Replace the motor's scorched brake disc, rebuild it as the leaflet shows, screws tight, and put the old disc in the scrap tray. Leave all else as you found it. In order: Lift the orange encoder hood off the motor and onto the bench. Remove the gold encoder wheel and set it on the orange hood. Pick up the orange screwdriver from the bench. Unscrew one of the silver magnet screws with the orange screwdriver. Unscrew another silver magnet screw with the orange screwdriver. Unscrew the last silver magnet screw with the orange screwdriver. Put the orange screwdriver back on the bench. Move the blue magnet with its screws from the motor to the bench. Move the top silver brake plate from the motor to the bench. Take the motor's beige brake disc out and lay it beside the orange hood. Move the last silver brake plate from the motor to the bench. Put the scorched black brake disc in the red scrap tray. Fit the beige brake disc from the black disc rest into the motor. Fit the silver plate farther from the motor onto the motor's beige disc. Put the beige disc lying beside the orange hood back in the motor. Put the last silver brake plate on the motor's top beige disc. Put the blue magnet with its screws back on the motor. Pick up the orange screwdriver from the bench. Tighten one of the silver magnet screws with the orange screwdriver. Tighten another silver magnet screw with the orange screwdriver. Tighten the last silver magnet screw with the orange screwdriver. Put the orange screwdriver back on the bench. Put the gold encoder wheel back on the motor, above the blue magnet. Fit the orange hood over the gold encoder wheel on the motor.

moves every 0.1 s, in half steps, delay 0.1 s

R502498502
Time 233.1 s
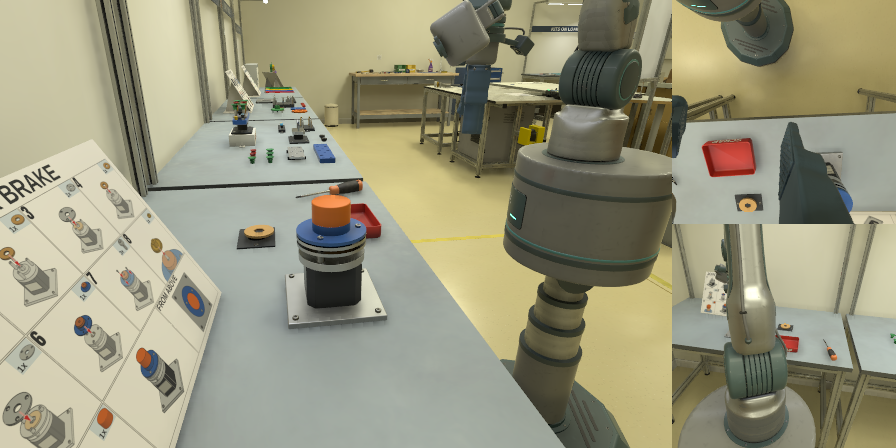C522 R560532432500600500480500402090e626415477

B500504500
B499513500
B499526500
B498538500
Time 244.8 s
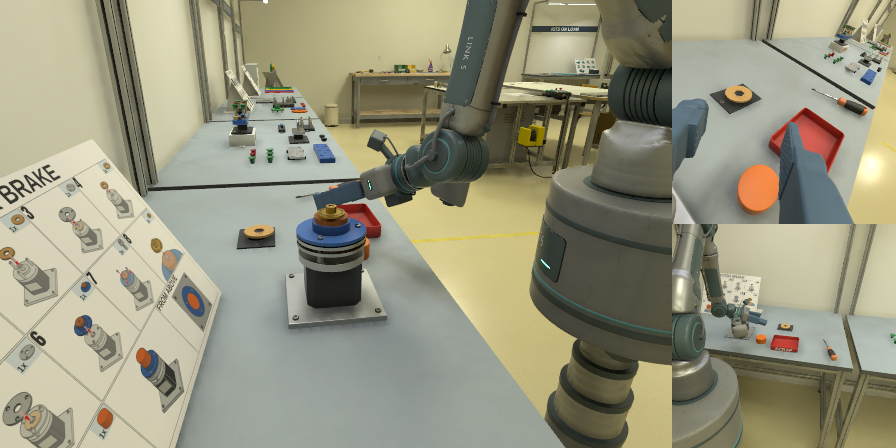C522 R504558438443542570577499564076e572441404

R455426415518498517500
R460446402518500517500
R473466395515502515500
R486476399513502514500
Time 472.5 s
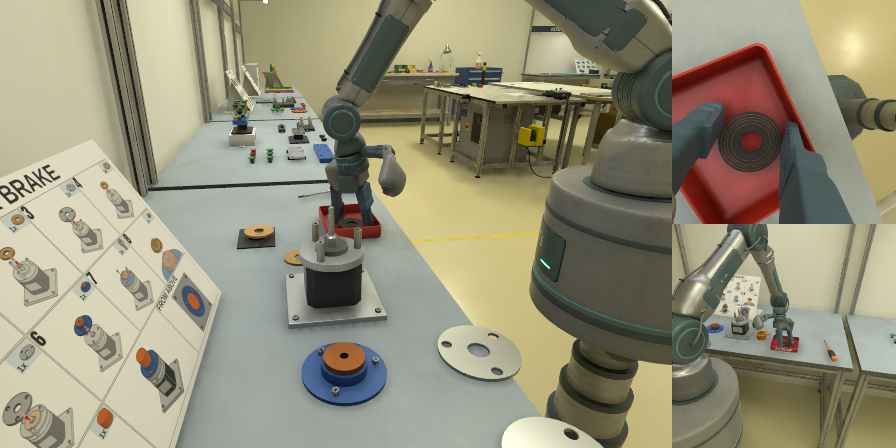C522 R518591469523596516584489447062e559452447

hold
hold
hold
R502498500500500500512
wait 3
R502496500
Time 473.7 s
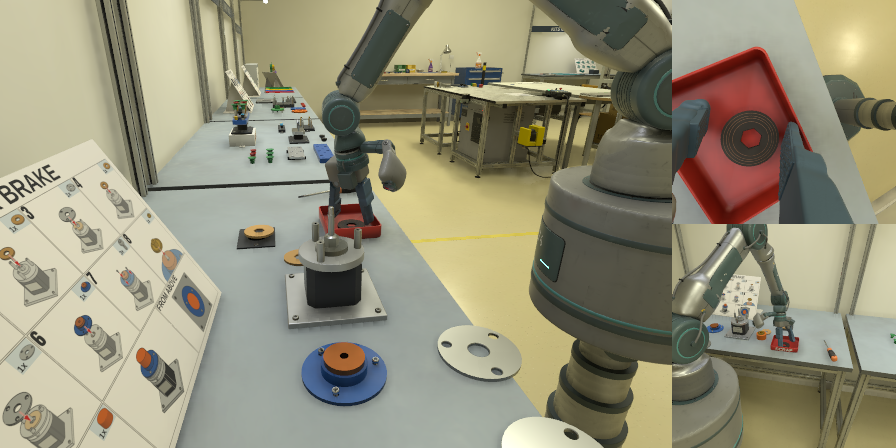C522 R518586468523596515584488447074e562448446

R443448499498468500500
R406480500496446503500
R383498496496434503500
R378496493498430502500
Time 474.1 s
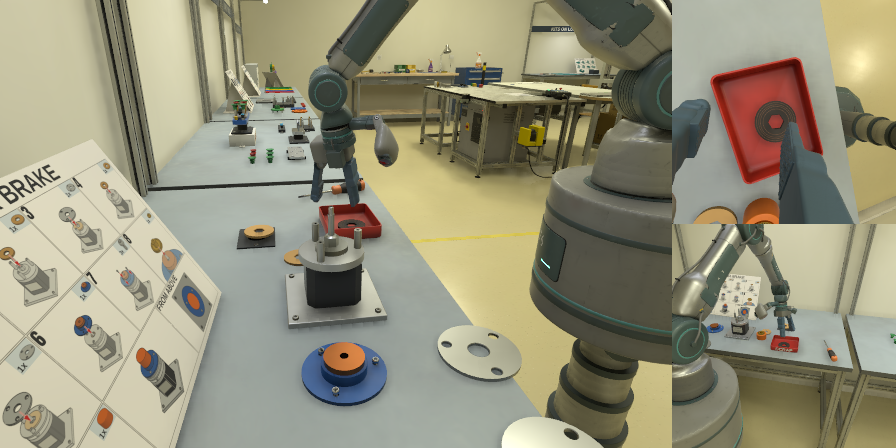C522 R503577468517597519596488475074e560451444

R382492489500426502500
R383490486503424504500
R393490484503432504500
R409490483505442503500
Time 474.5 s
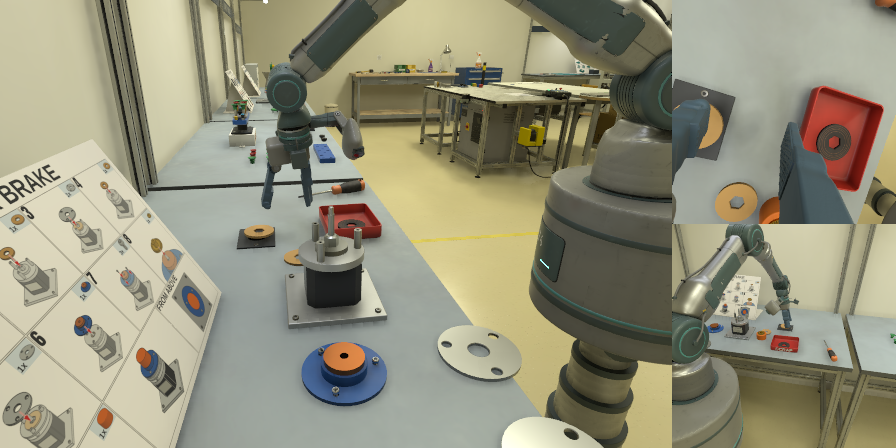C522 R477576466504597525595488529074e552461440

R432492487505454503500
R453492489504466501500
R476494494502482502500
hold
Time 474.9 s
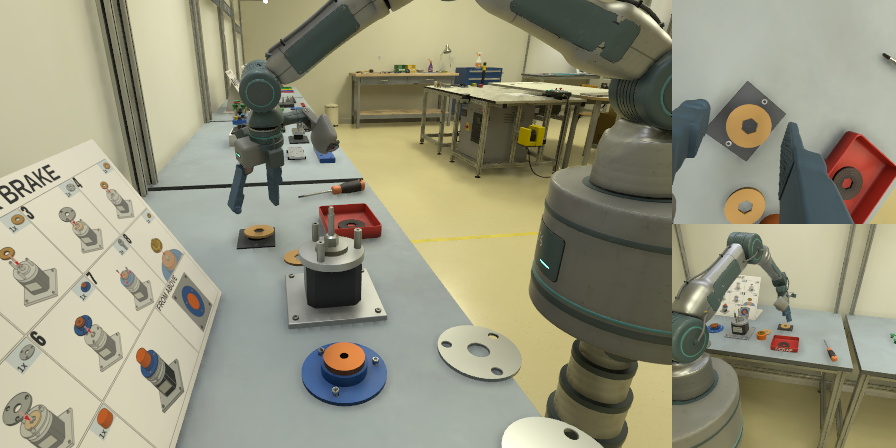C522 R463575463496596528581487557074e549466438

hold
R502496500500500502500
hold
R502498500
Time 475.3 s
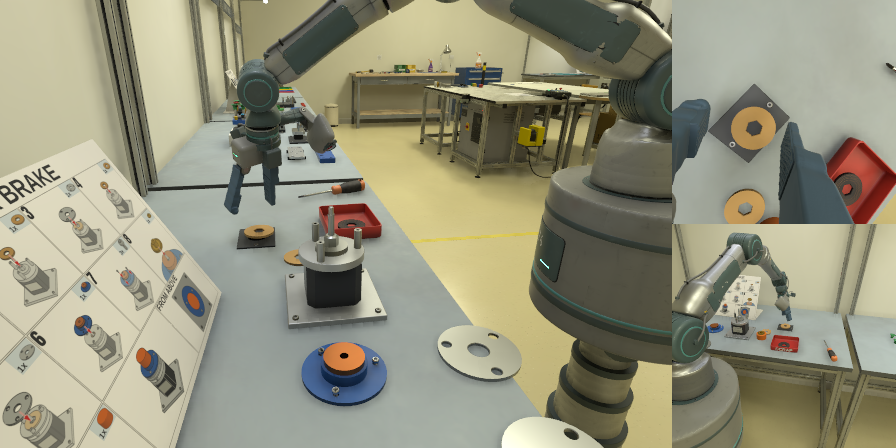C522 R463575463495596528581488557074e549466438

hold
R502498502
hold
R503498504
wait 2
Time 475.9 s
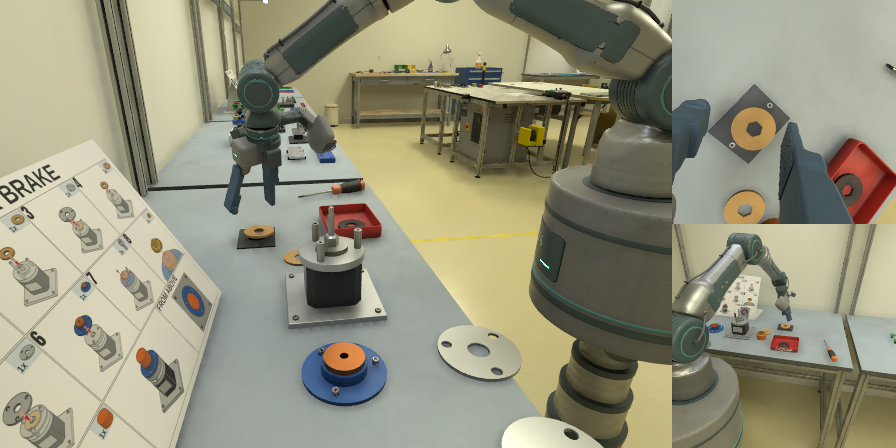C522 R463575463495596528581488557074e549466438

hold
R502518502
R503540504
R503552506500502500500
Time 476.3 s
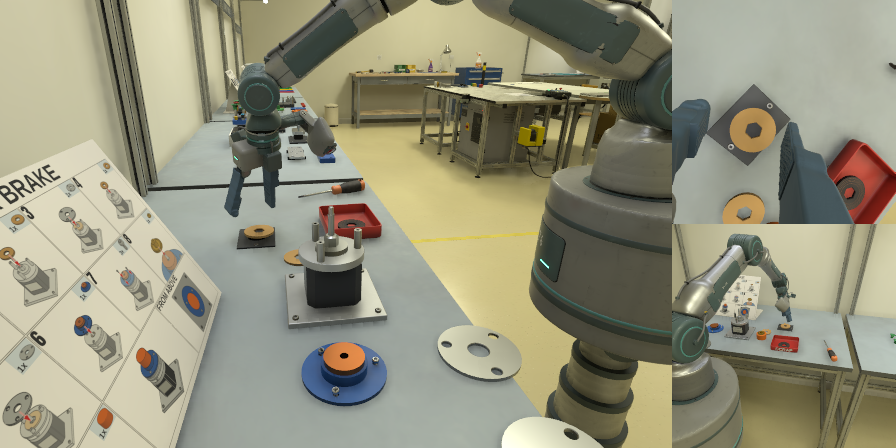C522 R463579463495596528581488557074e548468438

R503548504
R502536502
R500526500
R500512498
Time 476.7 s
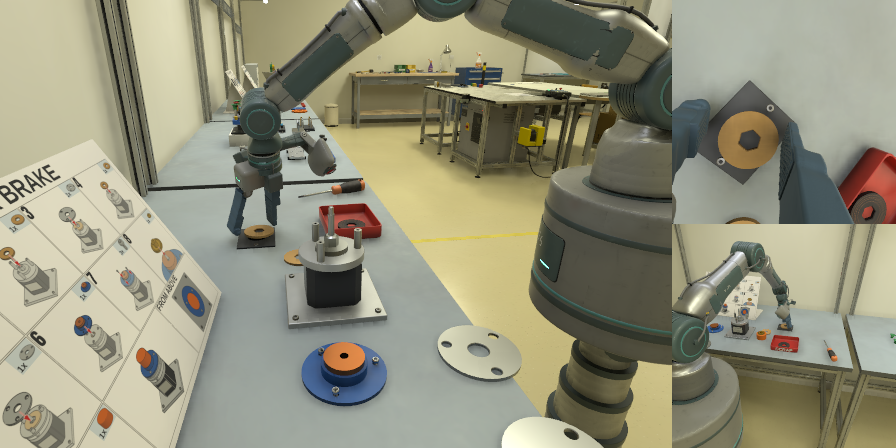C522 R462588464495596528582488556074e546474439

hold
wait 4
R502498502500500500484
hold
hold
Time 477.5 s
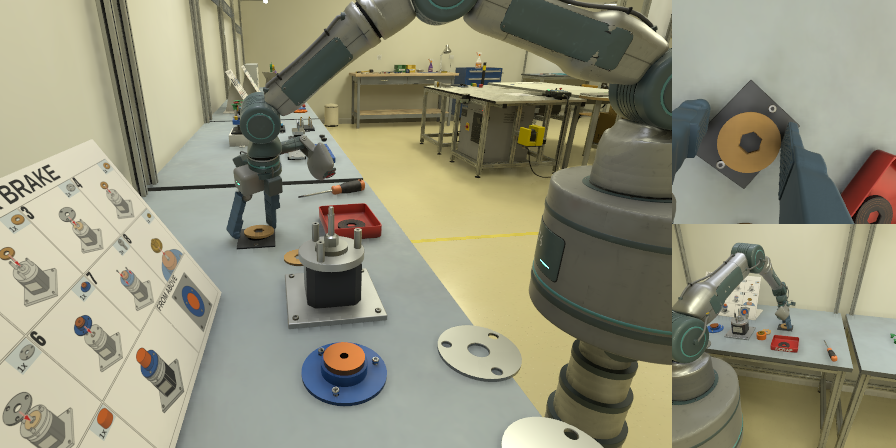C522 R462589464495596528582488556074e545475439

R502496500
hold
hold
R502490500
R502478500
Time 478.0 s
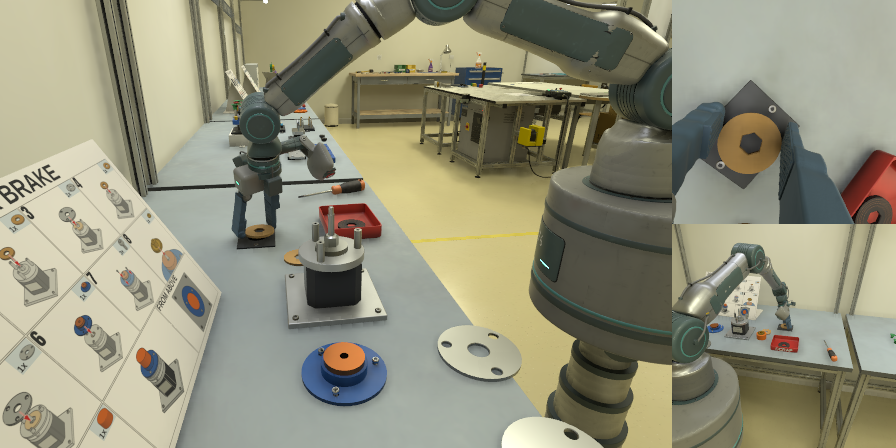C522 R462589464495596528582488556062e546474438

R503458495
R504438491
R512428469
R522432437500498500500
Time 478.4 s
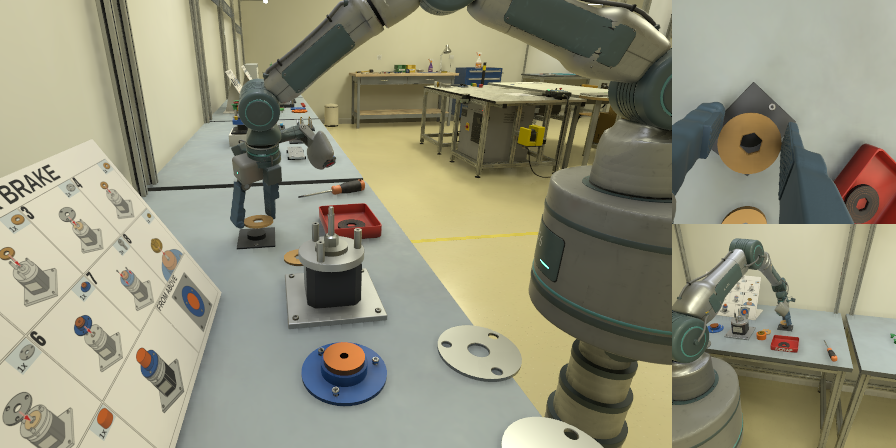C522 R463579462495596528582488557062e549466437

R532438412
R537440407500498498500
R541442408
R548442411498498498500
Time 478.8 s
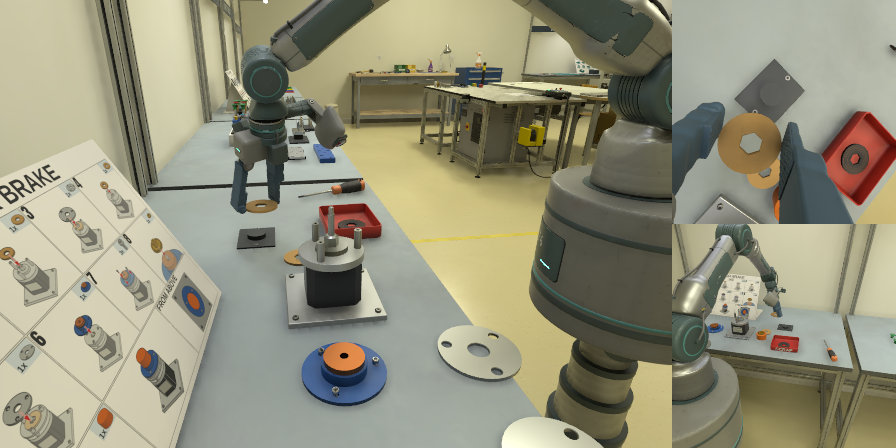C522 R469566443494596528581488558062e557454426

R554444412
R559446415500498498500
R565454416500498498500
R572460419500498498500
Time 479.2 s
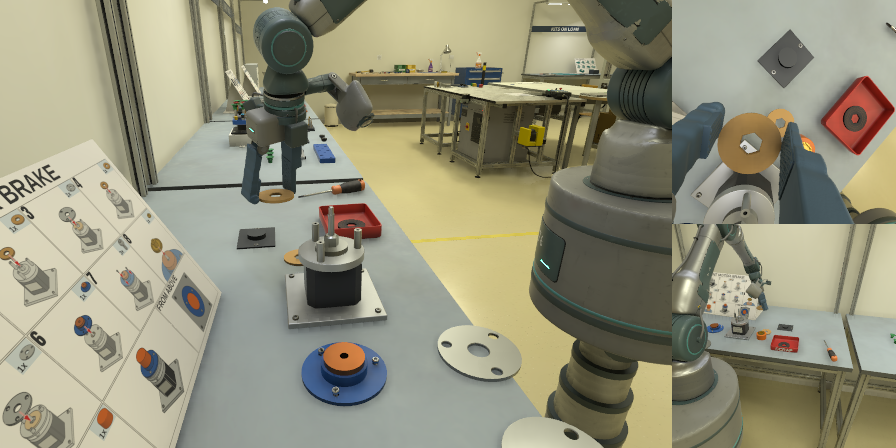C522 R481554424494596528580488559062e567442418

R575470424500498500500
R576480432500498498500
R569492446500498498500
R552498461
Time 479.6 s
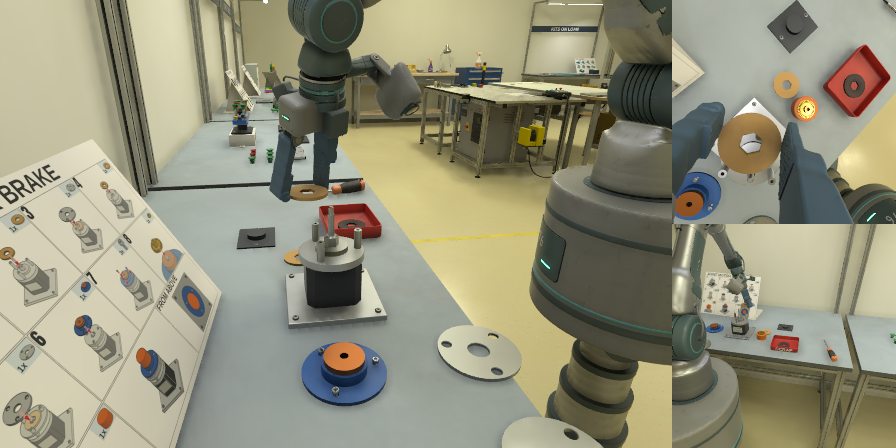C522 R497549408493596528579488561062e578434411

R532502477
R515500491498500498500
hold
hold
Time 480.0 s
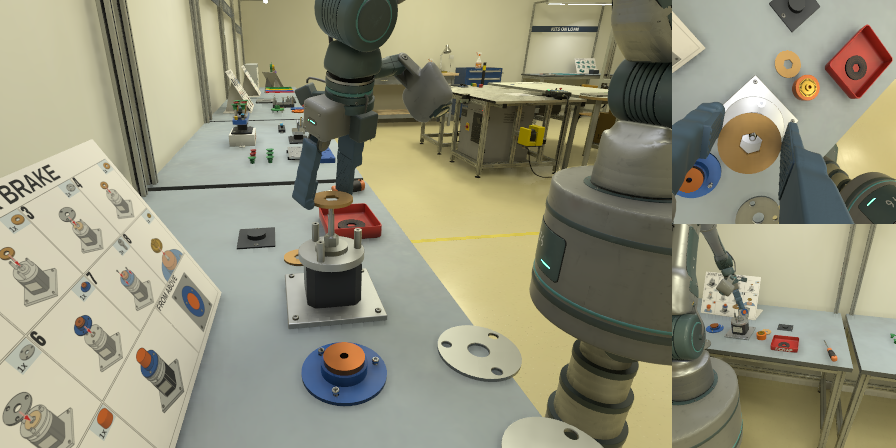C522 R502550403494596528578488561062e580432410

hold
hold
R503514504
R503530506
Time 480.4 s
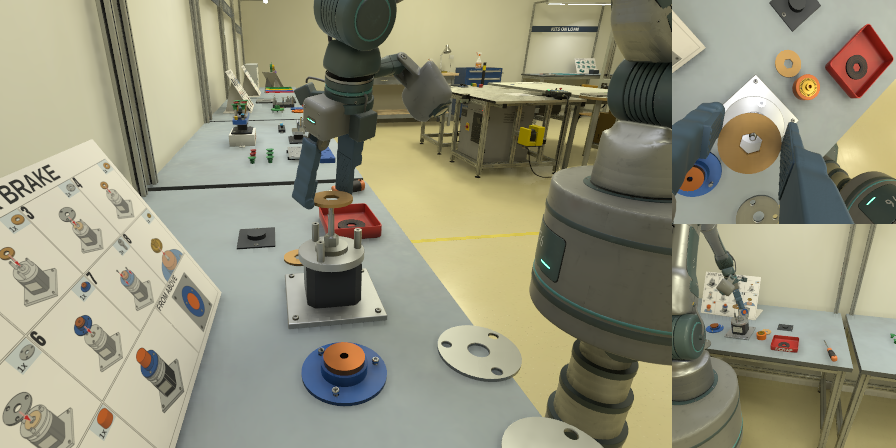C522 R502551403494596528578488561062e580433410

R503544504
R502550502
R502542502
R502528502
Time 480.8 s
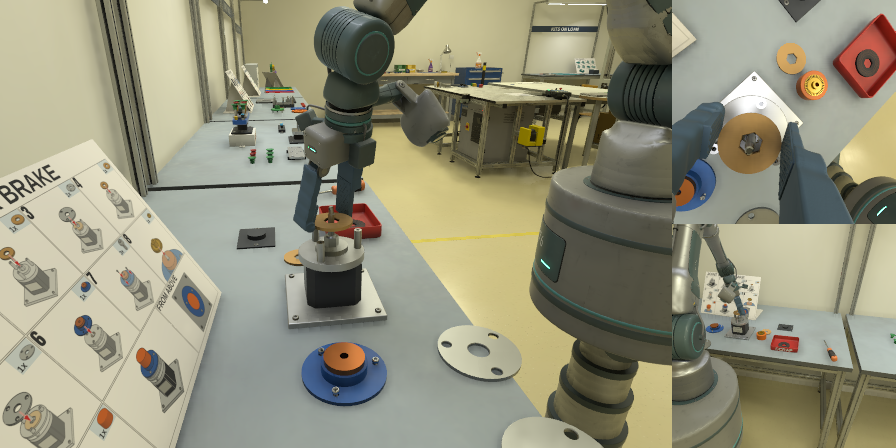C522 R502561404494596528578487561062e575437409

R502518502
R502516502
R502518502
R504520501
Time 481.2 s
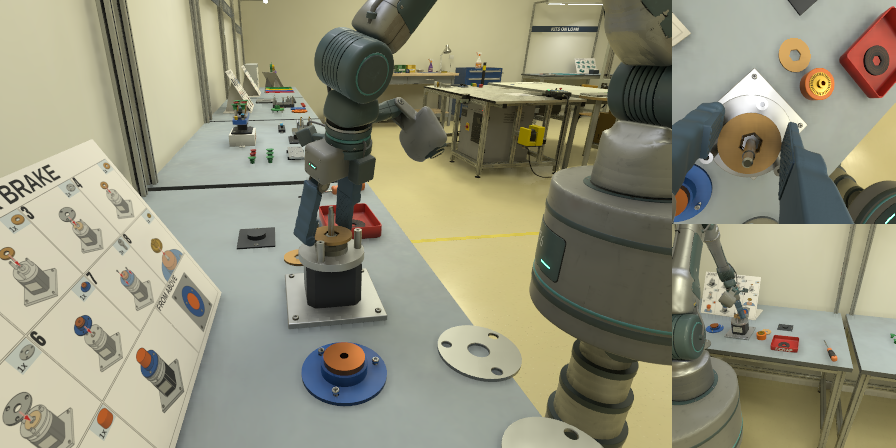C522 R502566404494596528578488561062e573439408

hold
R502502502
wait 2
R502496502500500500511
hold
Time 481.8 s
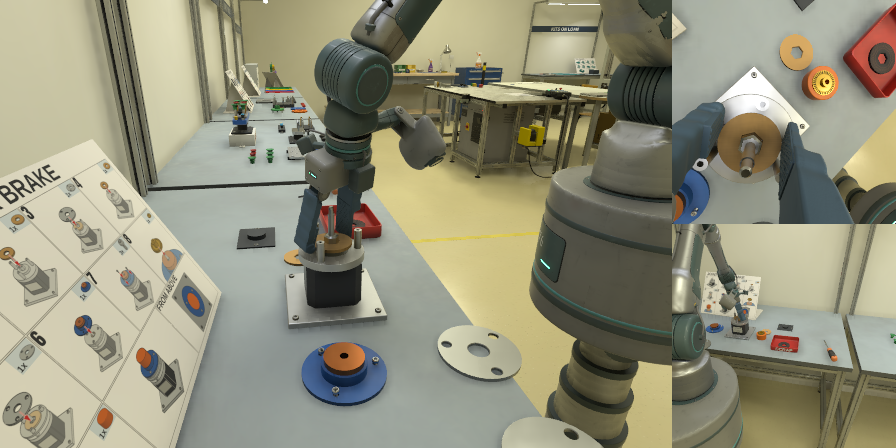C522 R502568404494596528578488561062e572440408

hold
hold
R504494501
R505478503
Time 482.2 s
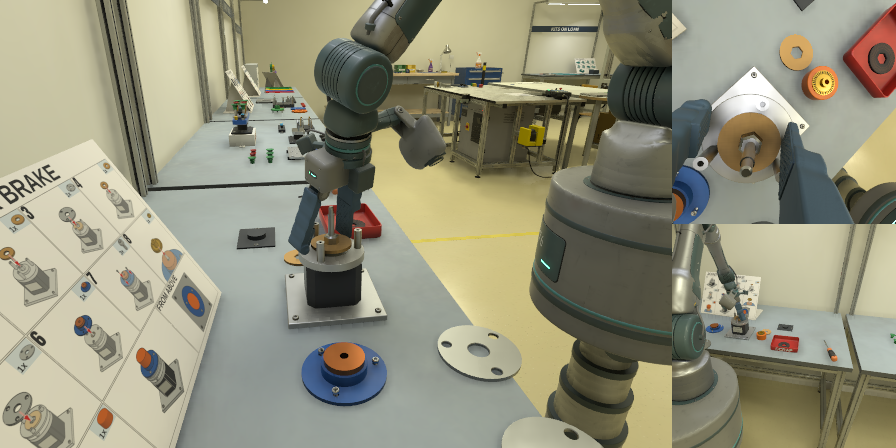C522 R502568404494596528578487561073e572440408

R505458505
R505434503
R508424498500498500500
R526450477509484496500
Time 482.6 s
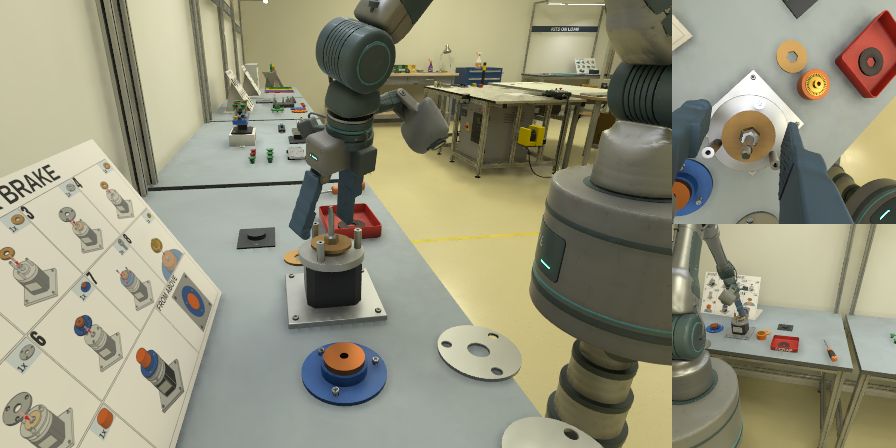C522 R502557404494596527578488561073e578434410

R550488452518470490500
R569518435524458487500
R579530436528454488500
R588532442528452488500
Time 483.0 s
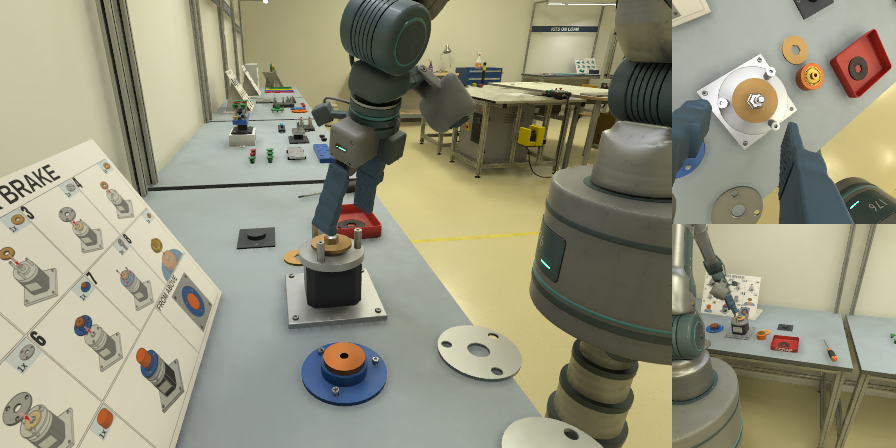C522 R514556393492592539560473575073e583434399

R593530445529450490500
R596528449529448492500
R596526450531446492500
R595526453531444494500
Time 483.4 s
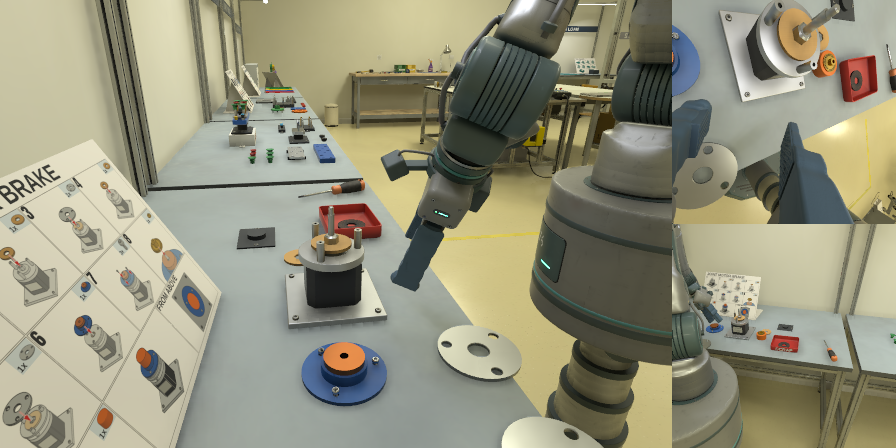C522 R534563381479582554526452584073e592436383

R592526451532442496500
R589526446534440497500
R582528439535438499500
R568530430533436504500
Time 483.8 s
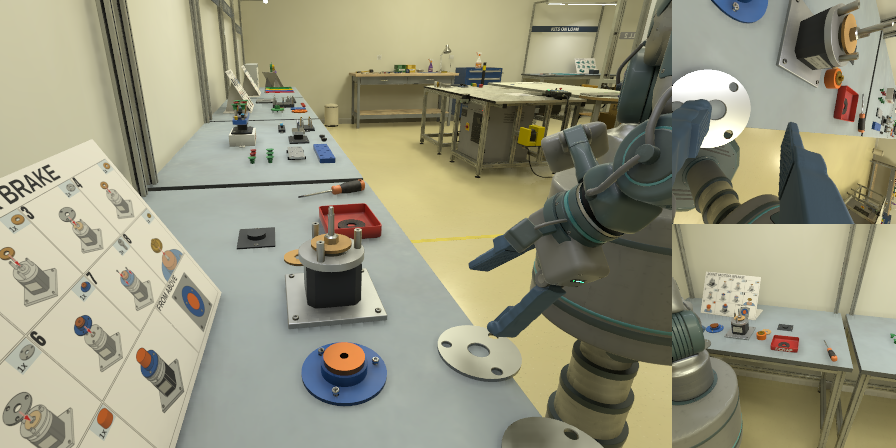C522 R554570369455567558488431571073e606442365

R558532421531436504500
R545534410529440504500
R535536399526444507500
R527538391522448508500
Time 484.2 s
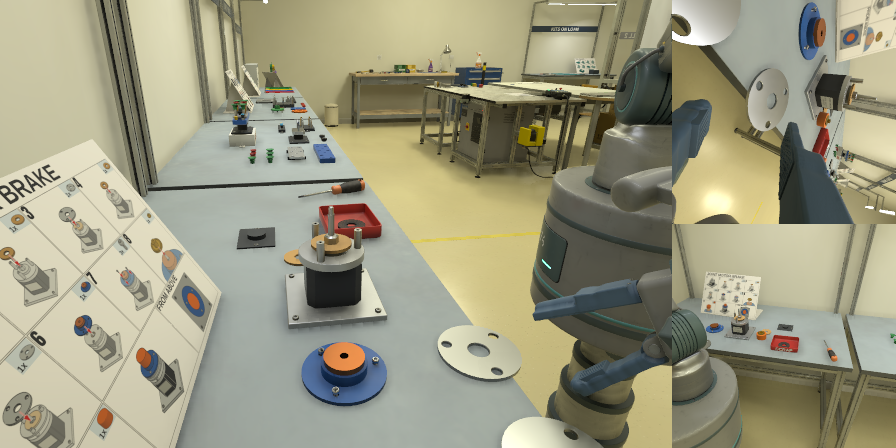C522 R565577350428552545465416541073e621455348

R523538389520452506500
R516532397515460505500
R512528408511466504500
R508522429507474503500
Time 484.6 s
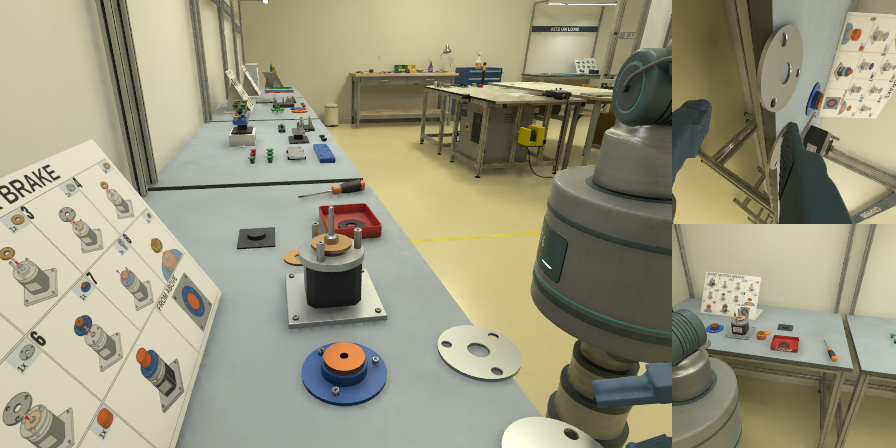C522 R570585326413543526460410515073e630468339

R505514452505484503500
R502504477500492502500
hold
R498496502
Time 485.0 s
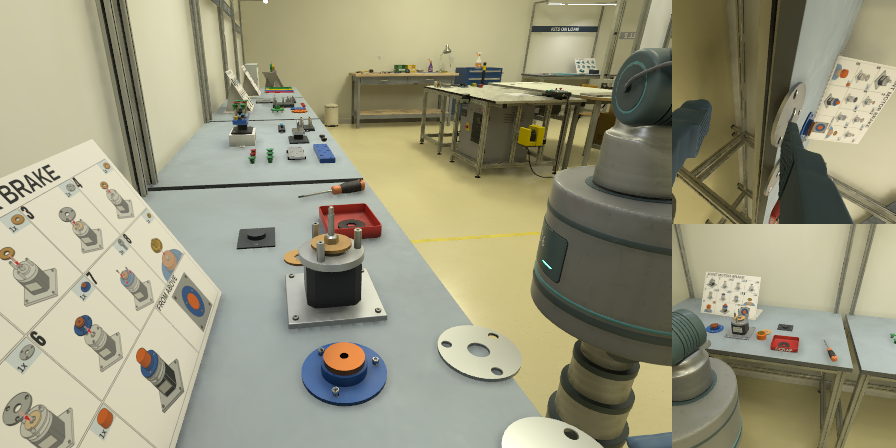C522 R571588317410540518460409508073e632472337

hold
hold
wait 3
R498498502
hold
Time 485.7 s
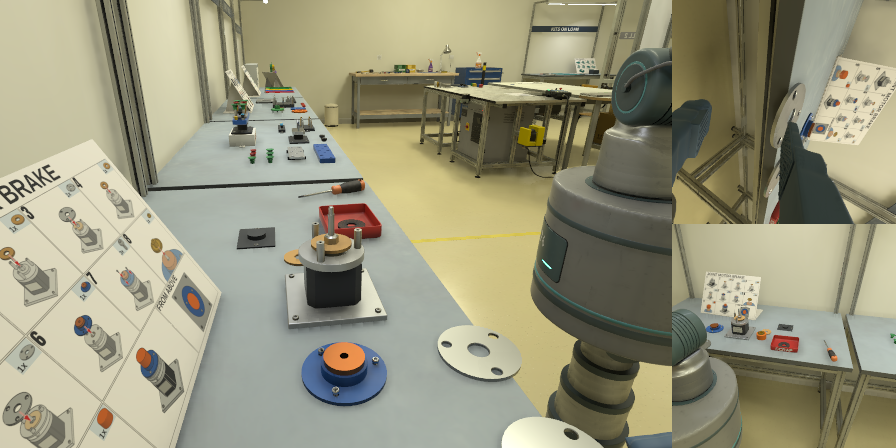C522 R571588318410541518460409508073e632472337

hold
hold
R498498500503502516460
R494500499506502531460
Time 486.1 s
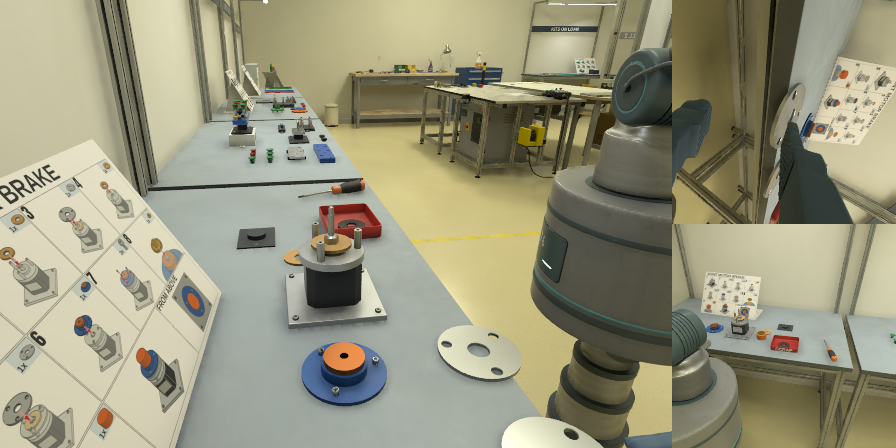C522 R570588318409537519464407507073e632474336

R489504498510504541460
R485504499511504545500
R476508505508502539460
R469510510505500527500
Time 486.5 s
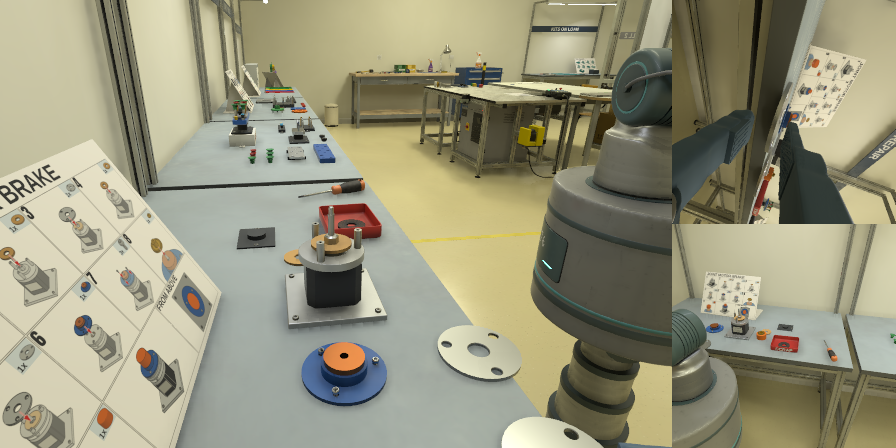C522 R567590317403507524493400501018e632494330

R471508510503498514500
R477504509501498506500
hold
hold
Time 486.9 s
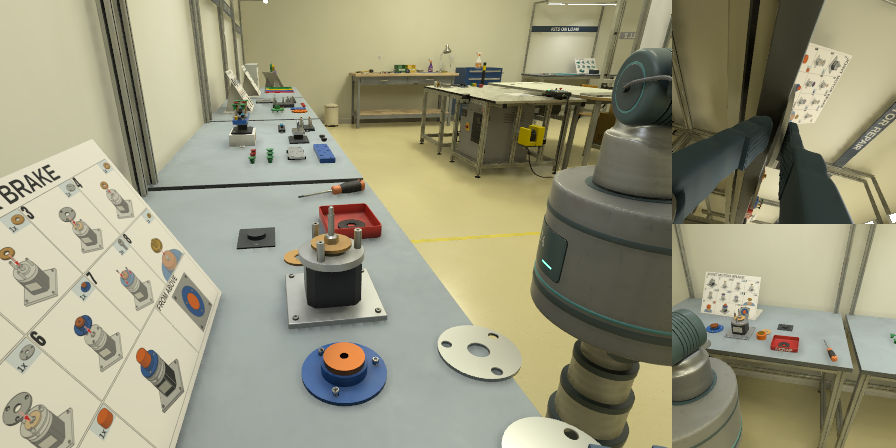C522 R562591319403500523500400500015e628500330

hold
R500498502
R500498502500500500485
hold
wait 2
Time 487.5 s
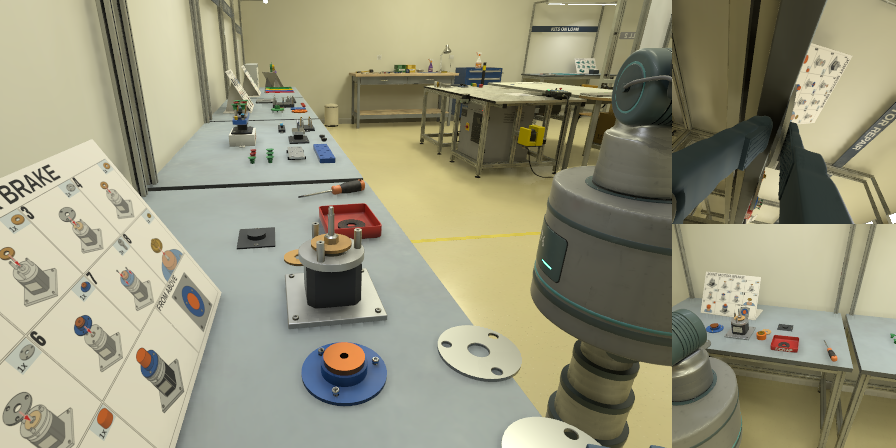C522 R562591319403500523500400500010e628500330

hold
hold
R500492502
R500480500
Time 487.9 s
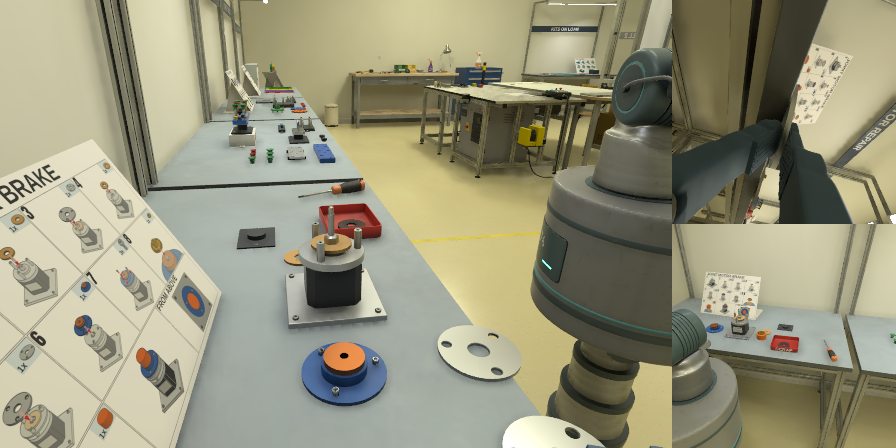C522 R562592319403500523500400500005e628500330

R498462502
R494438513500504500500
R485416527500508502500
R467412549498514502500
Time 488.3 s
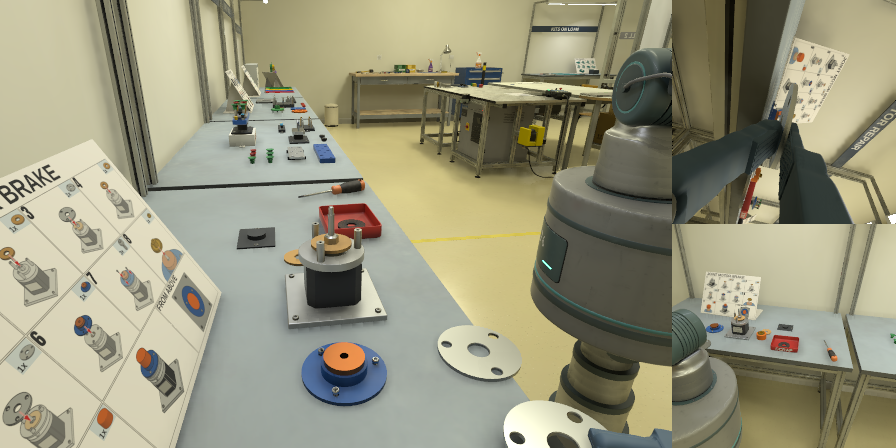C522 R561582320403501524499400500005e627488332

R451418571500518502500
R443422583500522502500
R441424585500524502500
R439428585500524502500
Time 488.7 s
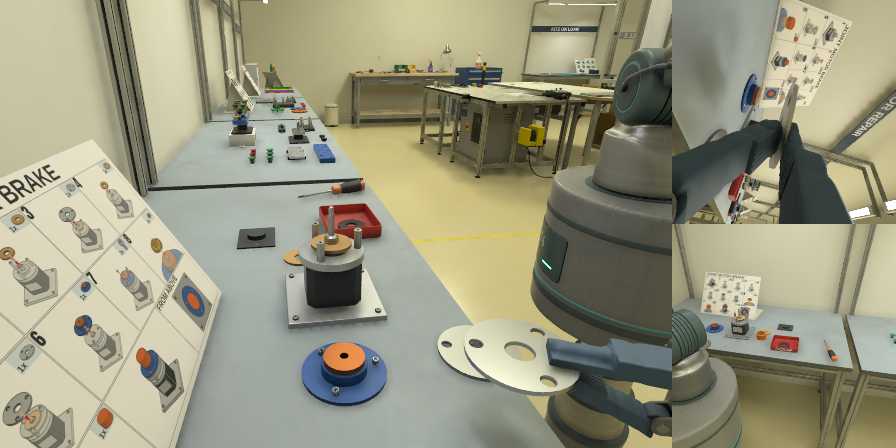C522 R550565335407501537499400500005e615471340

R437432586500524502500
R433438586500526502500
R431444587501526504500
R428452588501526504500
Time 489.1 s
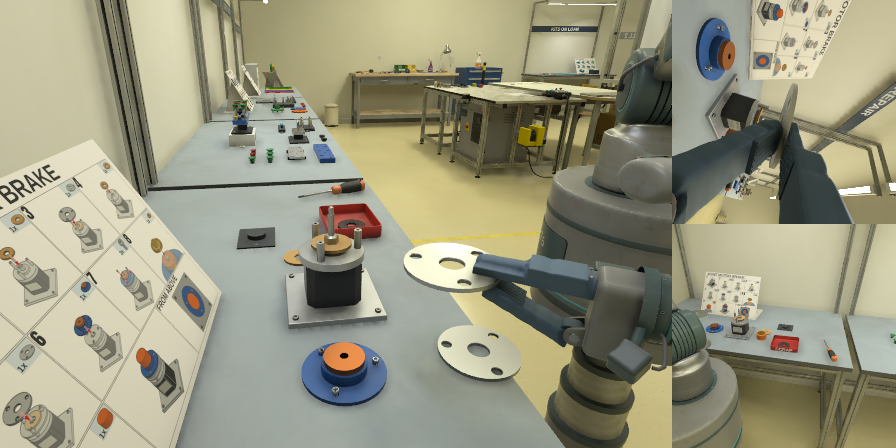C522 R535551354416501554499400501005e602460351

R426460588500524502500
R422470591502524502500
R422476591502524502500
R422486591500524502500
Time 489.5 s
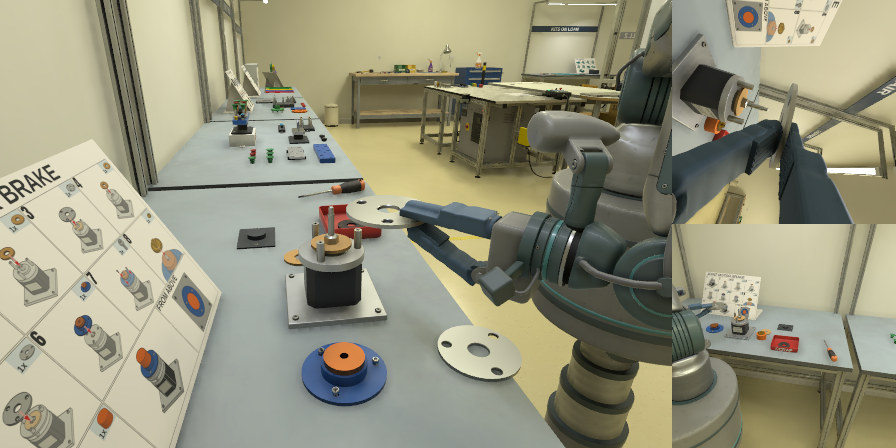C522 R518544374427501569499400500005e587457363

R425496586500522502500
R445522564500516500500
R469546539498508498500
R489554516493502495500
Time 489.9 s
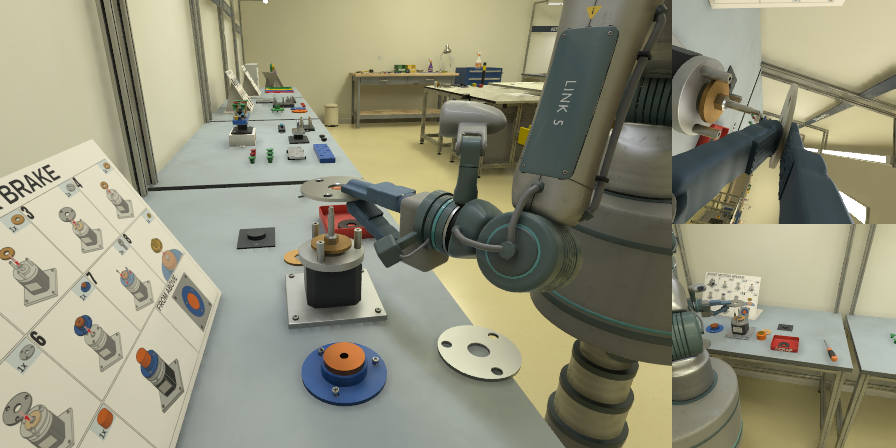C522 R503547390438502579499400501005e575462369

R497550507488500492500
R500538502491500494500
R502526502495500497500
R502514500498500498500
